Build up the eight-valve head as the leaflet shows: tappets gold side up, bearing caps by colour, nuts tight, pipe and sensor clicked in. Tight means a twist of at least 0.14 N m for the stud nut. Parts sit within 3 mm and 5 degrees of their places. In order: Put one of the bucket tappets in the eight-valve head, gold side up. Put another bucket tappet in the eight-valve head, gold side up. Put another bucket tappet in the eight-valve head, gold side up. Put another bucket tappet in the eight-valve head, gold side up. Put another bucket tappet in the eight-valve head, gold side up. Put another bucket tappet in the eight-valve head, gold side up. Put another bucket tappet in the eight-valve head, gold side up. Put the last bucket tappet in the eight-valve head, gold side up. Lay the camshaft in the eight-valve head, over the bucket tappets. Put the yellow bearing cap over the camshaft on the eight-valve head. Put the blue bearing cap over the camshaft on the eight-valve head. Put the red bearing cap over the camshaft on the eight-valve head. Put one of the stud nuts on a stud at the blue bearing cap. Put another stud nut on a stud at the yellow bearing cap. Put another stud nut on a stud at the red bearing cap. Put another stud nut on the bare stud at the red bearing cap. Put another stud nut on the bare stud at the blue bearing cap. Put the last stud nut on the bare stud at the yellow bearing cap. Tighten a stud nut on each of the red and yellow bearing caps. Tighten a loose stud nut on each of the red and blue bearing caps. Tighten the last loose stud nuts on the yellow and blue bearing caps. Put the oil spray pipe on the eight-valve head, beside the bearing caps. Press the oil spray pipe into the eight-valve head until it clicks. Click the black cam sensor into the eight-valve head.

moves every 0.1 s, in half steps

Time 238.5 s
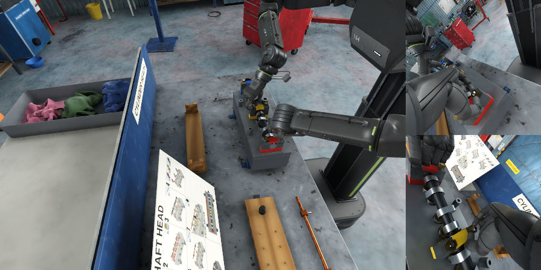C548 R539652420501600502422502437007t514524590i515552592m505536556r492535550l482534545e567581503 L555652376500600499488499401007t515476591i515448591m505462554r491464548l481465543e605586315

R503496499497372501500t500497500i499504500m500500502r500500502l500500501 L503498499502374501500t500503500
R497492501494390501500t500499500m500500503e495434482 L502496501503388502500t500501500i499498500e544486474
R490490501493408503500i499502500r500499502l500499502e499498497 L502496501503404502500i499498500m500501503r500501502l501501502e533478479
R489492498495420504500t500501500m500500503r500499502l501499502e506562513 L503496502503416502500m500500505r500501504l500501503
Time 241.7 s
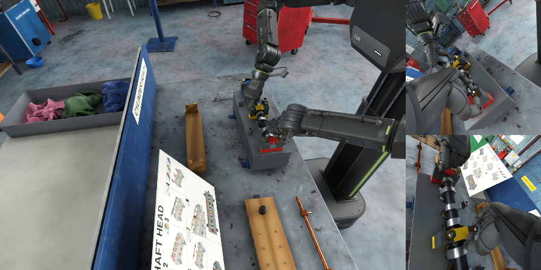C548 R539653420502600502441503419010t514523590i515555592m506536554r492535548l482535543e568579505 L555652376500600498514498401009t515476590i515446592m506463554r492466549l482466544e609583312

R496494499496394502500m500500505l500499503e496466492 L502496501503390502500m500500505l500500503
R491492496495406504500m500500505l500499502e502524501 L502496504503404502500m500500505r500501503
R495492497494406501500m500500505r500501504l500499504e506578502 L504496505504406501500m500500505r500500502l500500503e533512483
R501494498496392499500m500500504 L504496505504394501500r500500503l501501503e531536489
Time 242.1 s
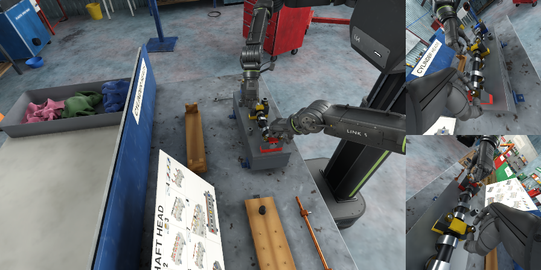C548 R538652420500600502492502400010t514523591i514556592m506536560r492534552l482533547e567579505 L555652376501600499564498423010t514477590i514444592m506464561r492467553l481466548e616582308

R504496501496378499500t500503500i500497500m500500503r500500504l500499504 L503496502503378502500t500497500i500503500r500499503
R508496498494362498500t500505500i501494500 L500496500502364504500t500495500i501505500
R508498498495360497500e485532389 L497492498501360506500i501505500
R507496497495390497500 L496492499500388507500i500501500
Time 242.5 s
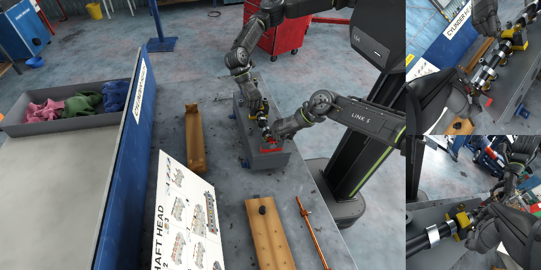C548 R538652420500600501560501420004t514527591i515551592m506536562r492534555l482532550e566590495 L555652376502600500599498484005t514473591i515448592m506464562r492466555l482467550e617590308

R506496499497430498500t501502498i501495497e490492428 L498494499500428507500
R504496501497470501500t502513492i503486491m500500498r500500498l501501498 L500496500499468504500t501498498i501505497
R503496502501502503500t503522485i505479484m500500497 L502498501499502502500t502486492i503515491m500500498r500500498l500500498
R502498501502550501500r500500497 L502498504500550500500t503477484i505522484m500500497
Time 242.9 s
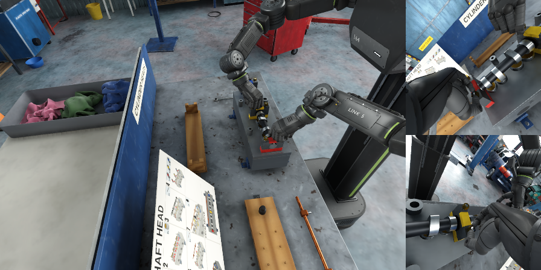C548 R538652419500600499573499431002t516527590i515549591m506536560r492534554l482533548e565589487 L555652376500600500600500502003t514473590i516451590m506464561r492466554l482467549e615593311

R501498503502594501500t502521487i504481487m500500497l500500498 L501498506498596499500t503480487i504517488r500500497l501500498
R502498504502622501500t501518490i504483490m500500497r500500498 L502498504498622499500t503483491i503515492m500500497l501499498
R501498506500632500500t500514492i503486492r500500498l500500498 L502498504500630500500t503484491i503514492r500500498e507444486
R502498504497624501500t500510494i502490495m500500497r500500498l501501498 L501498503503622502500t503485491i503514492m500500497r500500498l500500498
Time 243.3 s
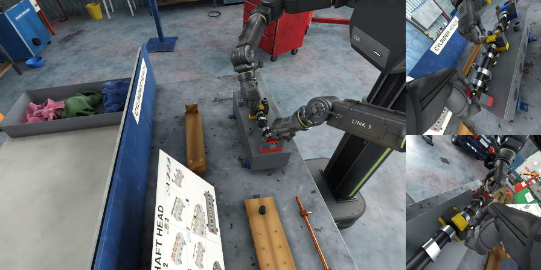C548 R538652419499600502517502401002t516528591i515549592m506536557r492534551l482533546e567585501 L555652376502600499581497441002t513472590i515450591m506464557r492466552l483466546e619587307

R502498504496612499500t499507496i501493497r500500498 L501498503503608502500t503488493i503514493r500500498l500500498
R505498503496598499500t499505497i501495498m500500498r500500498l500500498 L499498502502598504500t503490494i502512494m500500497r500500498
R508498503496596499500t499503498i500496498m500501498r500500498l500500498e501464506 L499498502502596504500t503493496i502509496r500500498l500500498e476498511
R508498503498602499500t499502499i501497499m500501499r499501499 L501498503503604502500t502495497i500507497m500500498r500500498
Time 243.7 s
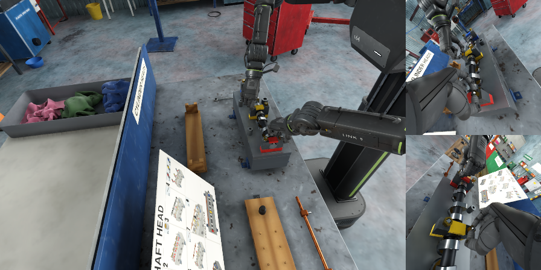C548 R538652420500600502461502408003t515527590i515550592m506537554r492534549l482534544e567574504 L555652376501600499537499407002t514472590i518451591m506463554r492466549l482466544e615583309

R506498502497612501500m500501501l500501500 L504498505502614501500t502497498m500499498l500499499
R503498502496628502500t500504498i501494497 L503498507503628499500r499499499l500499499e426516549
R499496502497636505500m500500501r500501500e494560465 L504496505503634499500t501497499i501506498
R498494503497612505500t500501500i500497499m500500499r500500499 L504496505503610499500t500498499i501502499m500500501r500499500
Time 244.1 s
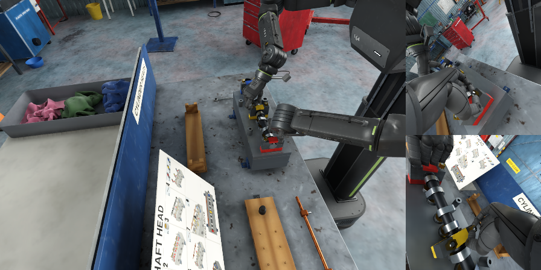C548 R538652420501600501412502453003t514528589i515550592m506537555r491535549l482535544e567583504 L555652377500600499470499405003t515473590i515451591m506463553r491465548l482466543e605585315

R501494503498570506500t500499500i500501500r500499500l500499500 L503496502503568499500t499500500i501499500m500501501r501501501l500501500
R501496503501496503500t500498500i500502500r500499500 L503496502501496498500t500501500i500498500e500496500
R502498501500428500500i500504500 L502498501500428500500t500502500i500498500e537490470
R502500501500386500500t500498500i500504500 L503498499500384500500t500502500i500498500
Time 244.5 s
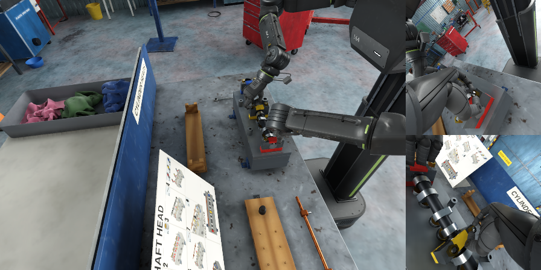C548 R538652420501600501414501449007t514526590i515553592m506537554r491534549l482534544e567584502 L555652377500600499474499404006t515474590i516448592m506463554r492466549l482466543e603585317

R504498501498368499500t500496500i500504500 L501498498500368500500t500503500i500496500
R503496499497374501500t500497500i499503500m500499502r500500501l501500501 L503496499502374501500i499496500m500500504r500500502l500500502e562474457
R496492499496390502500m500499504r500500503 L502496501503388502500m500500505r500501502
R491492496493404503500e499512494 L502496501506400502500m500500505r499499504l500501505
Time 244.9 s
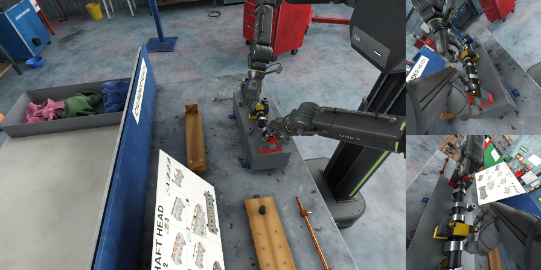C548 R539652420501600503465503406011t514522590i514556592m506536556r492534550l482534545e567574504 L555652376500600498540498409010t515477590i515444592m506464558r492467551l482467545e613582309

R491492496493408503500m500500504r500500503l500500502e507572504 L504496505504406501500m500500505r499500503e530504484
R498494499496396499500t500500501m500500504r500500503l500500503 L506496506504398501500e531532489
R504496501496380499500t501501501i501497499m500500504r500500504l500499505 L504496505502384501500t500499500i500502500m500500503r500500503l501500502e524554497
R507496500496364499500t501504500i501494499 L500494500501366503500t499496500i500505500
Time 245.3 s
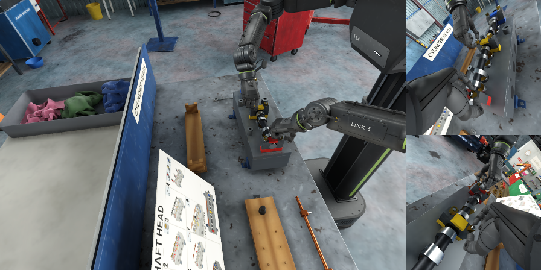C548 R538652420499600502522502403010t514523591i515555592m506536561r492534555l482533549e567585503 L556652376503600499584497445009t515476590i515445592m506464562r492467555l482468549e618585307

R509498497494358498500t501505500e484540391 L497494498501356506500
R507496497495382497500t500504500i500496500e486514395 L497494498502380508500t500496500i501504500
R507496497497422498500i500501500 L497494498502418508500i500500499
R504496501498462499500t500505497i501493496r500500499l500500499 L500494500499462504500t500501500i500503499
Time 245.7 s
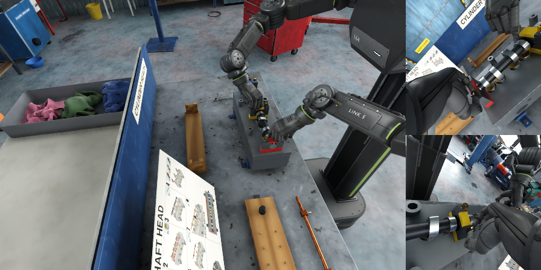C548 R538652419501600499573499432005t515526591i515552592m506536562r492534555l482533550e565589488 L555652376500600501600500503005t514474591i515448591m506464562r492466556l483468550e615593310

R503498502500494500500t502515491i504484490m500500498r500500497l501500498 L502496501499494502500t501489494i502512493m500500498r500500498l500499499
R503498502502542501500t503524484i505478483m500500497 L501498503498540499500t503479486i505520486m500500497l500500498
R501498503502588501500t503521486i505481486l501500498 L501500503498588499500t504476484i505521484r500500497e527462477
R501498506502620501500t502519488i504483489m500500497r500500498l501500498 L502500504498618499500t504480488i504517488m500500497l501500498
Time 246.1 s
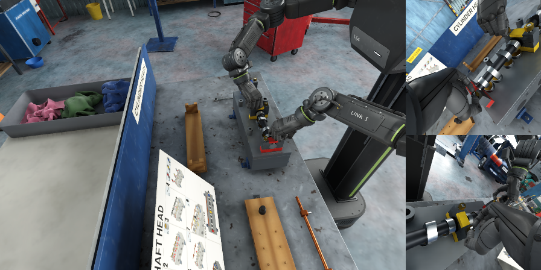C548 R538652419500600501554501416002t516527590i515549590m506536559r492534553l483533548e566589492 L555652376501600500597499478003t514473590i515451590m506464560r492466553l482467548e617591309

R501498506499632502500t501518489i504483490r500500498e514458594 L502500504500630500500t503482490i503516491r500500498l501500498
R503498507497626501500t501517490i504484491m500500497r500500498l500500498 L502500504503626502500m500500497r500500498
R504498505494614501500t500514492i503487493r500500498l500500498e501416534 L501500503504612505500t503485492i503515492r500500498l500500498
R507500504496602499500t499510494i502490495m500500497r500500498e499418509 L499500502504600505500t503489494i502512493m500500497r500500498l500500498e471480512
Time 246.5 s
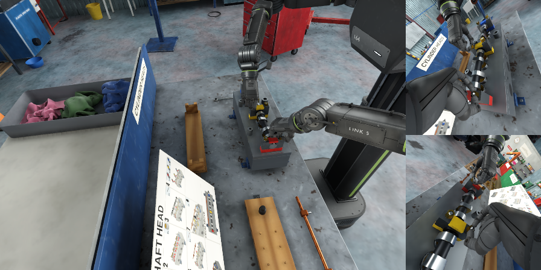C548 R537652420499600502489502401002t516528590i515549591m506536556r492534550l482533546e567580504 L555652376501600499562499421002t513472590i515450591m506464556r492466551l483467546e618584307

R508500506496596499500t499507496i502493497r500500498l500500498e501454506 L499500502502596504500t503493496i501509495r500500498e474488509
R509500504497598498500t499504497i501495498m500500498r500501498 L499498504502600501500t503495498i501507497m500500498r500500498l500499498
R508500503496606499500t500503498m500501498l500501499 L501498506502608501500t502496498i501506497m500499498
R504498501496620502500t500504499i500493497l500501499 L503498507503620499500t501495498i501508497r500499499
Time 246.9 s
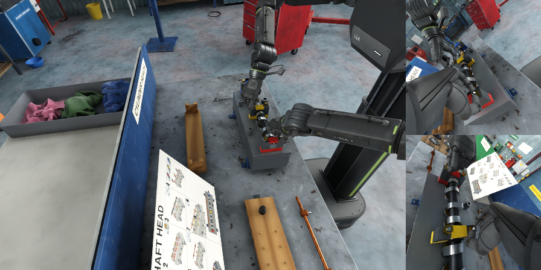C548 R538652420502600502438503421003t514528589i515551592m506537553r492534548l482533544e567577505 L555652376500600499511499401003t515472590i515450591m506463554r492467549l482466544e612583310

R502496501497634505500t501506498i502489494r500501499e497564469 L504498505503634499500t501493497i502509496l500499499e417516560
R501494503496616507500t501508497i502488493l500501499 L504498505503614499500i502510495r499499499
R502494501496576507500i502488493 L504496505503576499500i502509495
Rr499501499 L503496502r500499499l500499500
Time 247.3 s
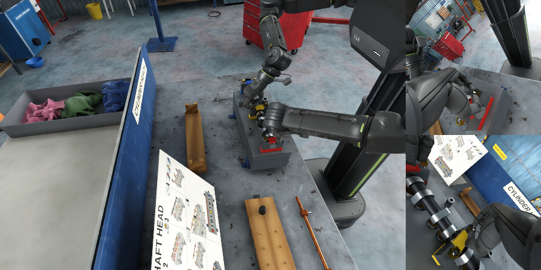C548 R538652420500600500406500467003t515528590i515549592m506537552r492535547l482534543e567585501 L555652377500600500456500410003t515473590i516451591m506463553r491465548l482465543e601586318

Rt501507497i502490495l500501500 Lt500494498i501507497r500499499
Rt500503499i501494497 Lt499497499i500504498
R502496501500502500500t500502500i501495498m500500501r500500501 Lt500498499i500503498r500499500l500500501
Rt500501500i501496498m500500502l501499501 Lt500499499i500503499m500500501r500500501l500501501
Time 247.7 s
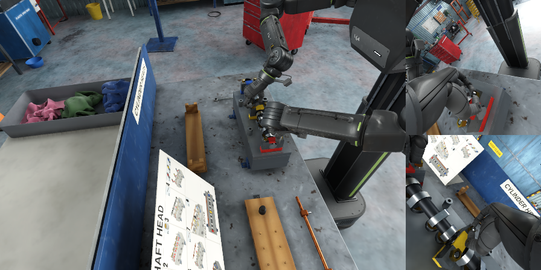C548 R538652420499600500404499470003t514527591i515549592m506537553r491536547l482535543e567586500 L555652377500600500452500412003t515473590i515451591m506463553r492464547l482465543e600586319

Rm500500503r500499502l501499502 Li500502499m500500502r500500502l500501502
R503498502t500501499i500497498m500500502 L502500501
R503500502500506500500t500501500i500499500m500500499r500500499l500501500 L502500501500506500500t500499500i500501500m500500499r500500499l500499500
R503500502500500500500t500499500i500501500m500500498l499501498 L502502501500500500500t500501500i500499500l500499499
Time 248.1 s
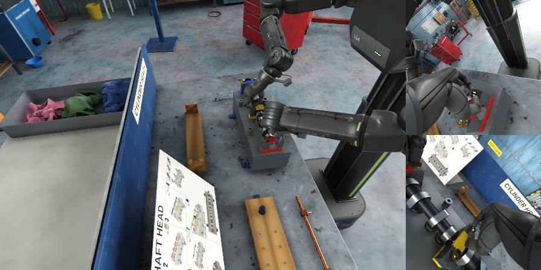C548 R538652420500600500404500472004t514527591i515549593m506537554r491535548l482535544e567586500 L555652377500600500451500413004t515473590i515450592m506463554r492465548l481465544e600586319

R503500499500458500500i500502500l500500499e503484521 L502502501500458500500e522494481
R503500499500410500500t500498500i500502500l500500499 L500502500500410500500t500502500i500498499
R503500499500378500500t500497500i500503500 L501498498500378500500t500503500i500497499
R504498501498366499500t500495500i499505500m500500502r500500501l500500501e497420512 L503498499502368501500t500504500i500496500
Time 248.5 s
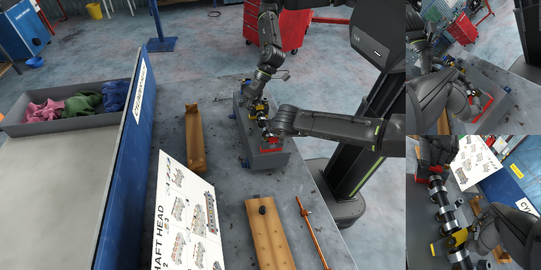C548 R539652420501600502427502432008t514524591i515553592m506537553r491535547l481535543e567582504 L555652376500600498495498400008t514476590i515448591m506463553r492465547l481465544e606584314

R502496501497376501500t500498500i499505499m500499505r500499503l501498502e494422491 L503496499503378502500t500502500i499497500e550486468
R494494501495394504500m500499506l501498504 L503496499503392502500i499498500m500500502r500500501l500500501e542474473
R489492498493408503500m499500506r500499505l500499502e502528501 L503496502503404502500m500500505r500500503l501502502
R492492497493410503500l500500502e506580506 L504496505504408501500i500499500m500501506r500501503l501502504e536510483
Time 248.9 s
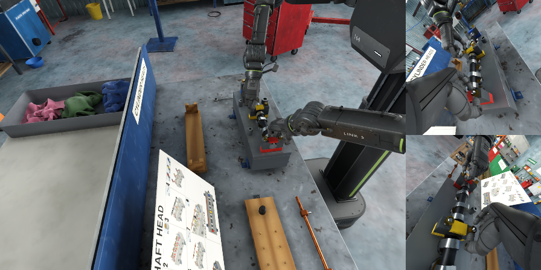C548 R538652420500600502478502402011t514523591i514557592m505537560r492534552l482533546e567574504 L555652376501600498553498415010t514477590i515445591m506463556r492465549l482466545e614581309

R500496500496396499500i500499500m500500503r500500504e506602492 L506496506504398501500m500501506r500501505l501502504e539548488
R506496502496380499500t500502500i500498500r500500503l501500504 L505496503502382501500t500498501i500502501m499500505r500501506l500501504e528566497
R508496498496364499500t501505500i501495500m500500501 L501496498501364503500t500495501i500504501
R509498497497358498500i501495500e487536390 L498494496501356506500i500504500
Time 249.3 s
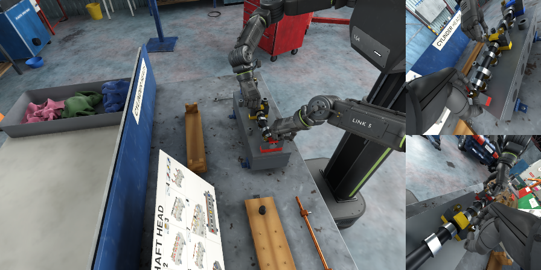C548 R538652420499600501543502410007t515526591i515554592m505536562r492534555l482533550e567588500 L556653376503600499593497464006t514474591i515447592m505463562r492466555l482467549e619588308

R508498496497386498500t500503500i500495500e485510393 L495492497502384508500i500504500
R507496497497426498500i500497500e487492422 L497494498500424507500i500500499
R503496499498466499500t500502497i501495497m500500499r500500499l500500499 L500496500499466504500t500502499i500501499
R503496502500498500500t502513492i503487492m500500498r500500498l500500498 L502498501499496502500t501492494i502509495m500500499r500500499
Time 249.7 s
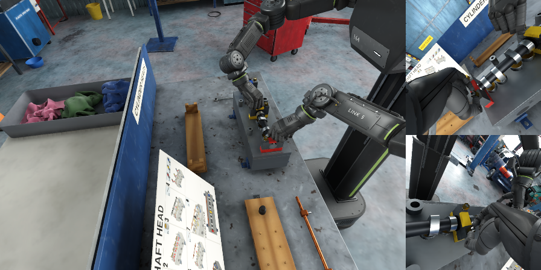C548 R538652419501600499575499434003t515526590i515549590m505536562r492534555l482533550e565589487 L555652376500600501600500505006t514474591i515448591m505463562r492466556l482467550e615595311

R502498501502540501500t503521486i505481486m500500497r500500497 L501498503499530502500t502481488i504518489m500500497r500500497l501500498
R501498503502578501500t503520488i504483488m500500497l501500498 L501498503498562499500t504475483i506522483
R499498504501606503500t503521488i504482488m500500497r500500498l501500498 L501498503498582499500t504477484i505520485m500500497
R499498504499620502500t502519489i504484490m500500497r500500498 L501498503500590500500t503480488i504518489r500500498l500500499e519462482
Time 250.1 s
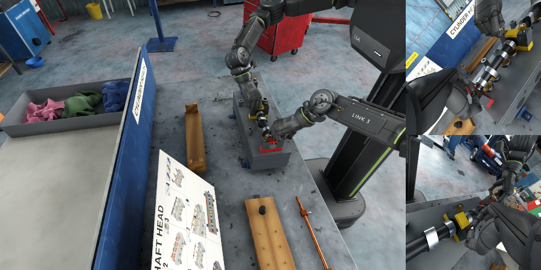C548 R538652419499600501542501409003t515527590i516549591m505537558r492534552l483533547e566587495 L555652376501600500596499473003t515472590i515451590m505463559r492466553l483467548e618592309

R502498504497620501500t502516491i503485492r500500498l500500498 L501498503502572501500t501492496i502508496m500500501r499500500
R502500504497614501500t500513493i502488494m500500497r500500498l500500498 L501498503501546503500t500501500i500500499r500500501l500500501
R502500504496592499500t500507497i501494497m500500499r500500499l500500499 L501496503501538503500t500502499i500499499
R505498503496562499500t501500500i499500500m500500501r500500501l500500501 L501488503499548502500t499503500i499498499
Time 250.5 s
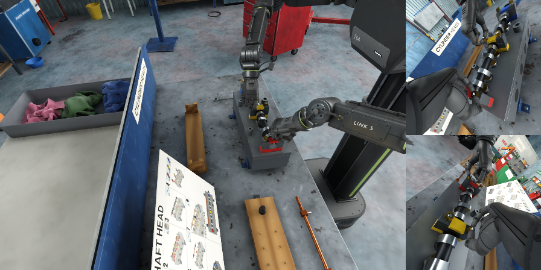C548 R538652420499600501483501401003t514527590i516549591m505537555r492534550l482533545e567577504 L555652376500600500584500445005t515474590i515450590m505463560r492466554l482467548e620588307

R506496502497518498500t501499500i498501500m500500502 L501486503500564500500t499503501i499498500
R504490501498470499500t501498500i499502500e504538508 L501488503500572500500t500502500i500498500
R503486499500430500500t501498500e504566501 L501492503502564501500i499496501m500500501r500500501l500500501
R504488501498408499500t500497500i500503500e501574481 L501494503502544501500m500500502
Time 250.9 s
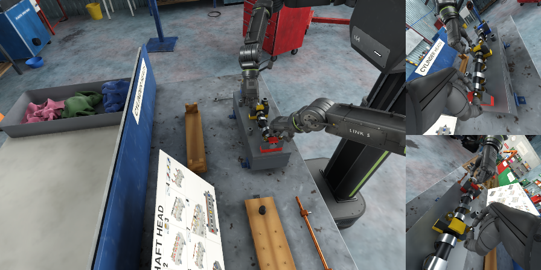C548 R538651420499600501499501400006t515525591i515551591m505537557r492534552l482533547e567579505 L555650376500600500559500419009t515476590i515446591m505463560r492466554l482467549e618585307

R504492501497412498500i500504500m500500502r500500501l500500501e498558467 L501496503t500501500r500500501l500500501
R506494499496438499500i499504500m500500503r500500502 Lr500500501
Rt499500500m500500504r500500503l500500501
Rt499500500m500500503r500500502l500500501
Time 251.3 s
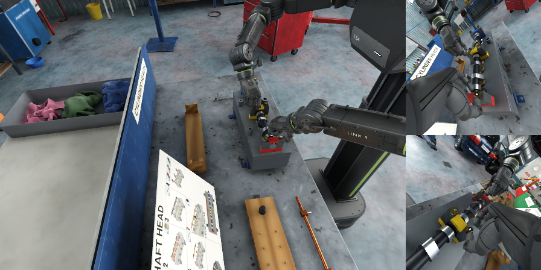C548 R538650419500600499531499405010t515523591i514555591m505536561r492534554l482533548e567586501 L555650376500600501554500416010t514477590i515445591m505463562r492466555l482467550e618584307

Ri500501500m500500502r500500502l500500501
Rl500500501
Rm500500501l500500501
hold
Rl501500501
hold
R502500501
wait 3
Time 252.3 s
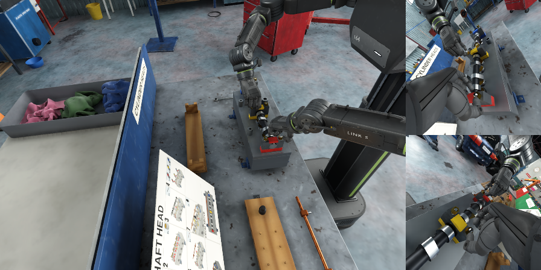C548 R538650419500600499532499405011t514523591i514556591m505536562r492534555l483533550e567586500 L555650376500600500554500416010t514477590i515445591m505463562r492466555l482467550e618584307

R502508504500516500500 L503508502500516500500
R502516504500528500500t500503500i500497500 L502516504500530500500t500497500i500502500
R502516504500526500500t500505500i500495500 L502516504500528500500t500495500i500504500
hold
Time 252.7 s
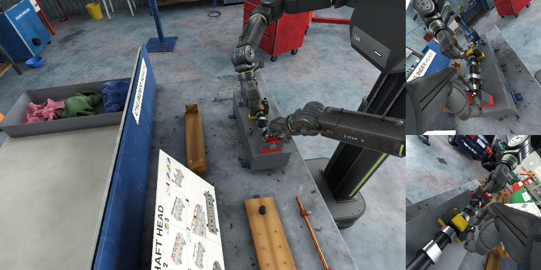C548 R538652419500600500522500402007t514525591i515554592m505536562r492534555l483533550e567586502 L555652376500600500544500410007t514475590i515446591m505463562r492466555l482467550e616585308

Rt500501500i501495500 Lt500499500i500504500
Rt500497500i501495500 Lt500503500i500504500
R503498499500502500500i501495500 Li500504501
Rt501504498i501496498 Li500505500
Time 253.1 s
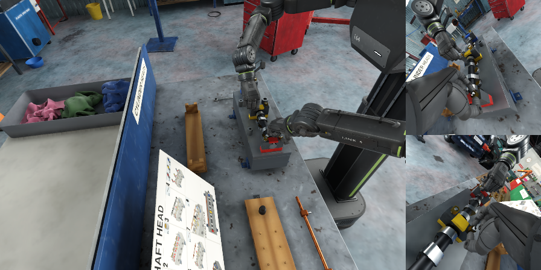C548 R538653419500600500519500402006t514524591i516549592m505536562r492534555l483533550e567586502 L555653376500600501541500409006t514476590i515450592m505463562r492466555l482467550e616586309

Rt502516492i503488491m500500498r500500498l500500499 Lt501495498i501504497
Rt502521489i503483487m500500497l500500498 Lt502484492i503513490m500500498r500500498l500499499
Rt502517491i504485490r500500497 Lt503475486i505520483m500500497l501500498
Rt502517491m500500497l500500498 Lt502479488i504518486r500500497l501500498
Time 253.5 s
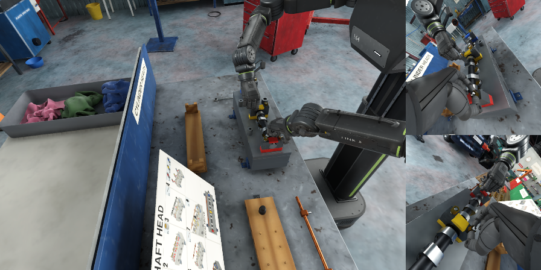C548 R538653419500600500518500402003t514526590i515548591m505536560r492534553l482533548e567586502 L555653377500600501541500409003t515474590i516452591m505463560r492466554l482467549e616586309

Rt503518490i504483489m500500497r500500498l500500498 Lt502484492i503515490m500500497l501500498
R502498501500504500500r500500498 L502498501499504502500t502486493i503514491r500500498l500500498
R501500503500522500500m500500497r500500498l500500498 L502498501499520502500t502484490i504516488m500500497r500500498l500500498
R501500503500542500500r500500498 L503500502499540502500t502481489i504518486r500500498l500500498
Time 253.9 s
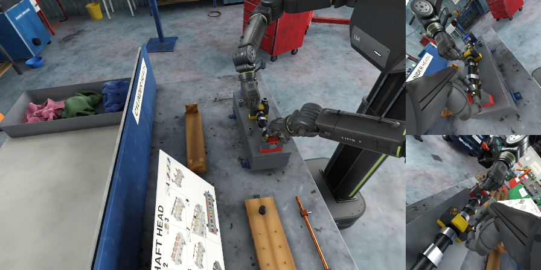C548 R538652419500600500515500401003t514527591i515548592m505536556r492533551l482533546e568586503 L555653376500600500538500408003t515473590i515451592m505463557r492466551l482467546e615586309

R501500503500556500500e498456513 L503500502500554500500t502479486i505520483m500500498r500500498
R501500503500562500500t504521487i505481486m500500498r500501498l500501498 L503500502500560500500t503477484i506522481m500500498r500500498l500499498e464508522
R502500504498554499500t504523484i505480483m500501498 L503498502500552500500t502477484i506523480m500500498r500499498
R502500504498544499500t505525482i506478481 L503498502500542500500m500499498
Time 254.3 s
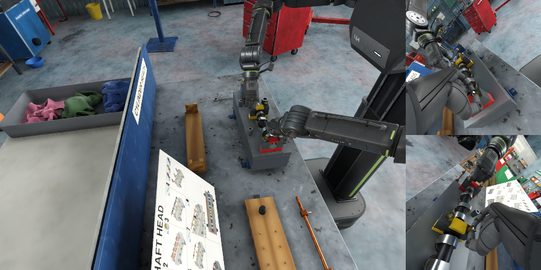C548 R538653419500600500484500401003t514527591i515548592m505537554r492534549l482534544e567577504 L554653376500600500509500400002t517472590i515451592m505463554r492466549l482466544e611587311

R502500504498534499500t505526481i506477479m500501499r499501499l500501499 L505500503500534500500t501477483r499499499l500499499
R503500502500530500500 L505500503500530500500
R503500502500528500500 L505500503500528500500
R503500502500528500500 L505500503500528500500i506523479r500499499
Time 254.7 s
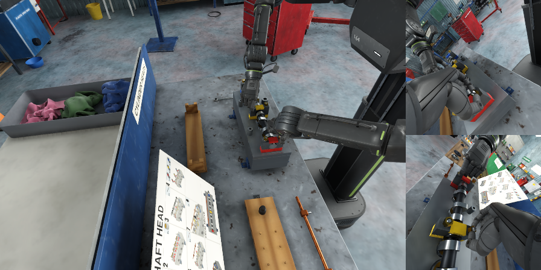C548 R538652419500600500466500406003t512527591i516548592m505538553r491535548l482535543e567572503 L554653376500600501492501400002t518472590i515451592m505462553r491465548l482465543e608588313

R502500504500528500500r500501499 L505500503498528499500
R502500504500528500500 L505500503498528499500
R502500504500528500500 L505500503498528499500
R502500504500530500500 L505500503500530500500
